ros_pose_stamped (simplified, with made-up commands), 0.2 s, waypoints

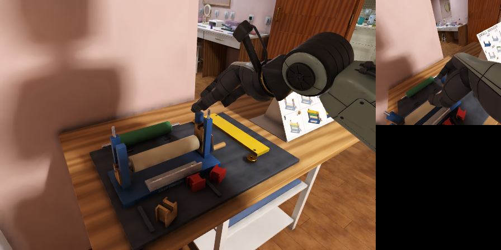R 610 85 252, 59 47 -66, 63 -77 2, 34, tips 20 19 149, 19 92 150, 8 52 89, -13 49 79. Base. Camera 219 388 474, 71 -48 -51, -55 -84 2
pose: {position: {x: 0.6096, y: 0.0847, z: 0.2522}, orientation: {x: -0.856, y: -0.310, z: -0.391, w: 0.132}}
gripper: {position: 0.0339}
thumb: {thumb_x: 0.0197, thumb_y: 0.0194, thumb_z: 0.1488}
index: {index_x: 0.0194, index_y: 0.0924, index_z: 0.1499}
middle: {middle_x: 0.0083, middle_y: 0.0524, middle_z: 0.0891}
ring: {ring_x: -0.0134, ring_y: 0.0487, ring_z: 0.0794}
base: {forward: 0.0000, left: 0.0000, turn_left: 0.000}

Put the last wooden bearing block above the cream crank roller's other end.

pose: {position: {x: 0.5843, y: 0.1267, z: 0.2403}, orientation: {x: -0.802, y: -0.438, z: -0.360, w: 0.186}}
gripper: {position: 0.0343}
thumb: {thumb_x: 0.0195, thumb_y: 0.0187, thumb_z: 0.1488}
index: {index_x: 0.0193, index_y: 0.0921, index_z: 0.1500}
middle: {middle_x: 0.0083, middle_y: 0.0525, middle_z: 0.0885}
ring: {ring_x: -0.0134, ring_y: 0.0487, ring_z: 0.0788}
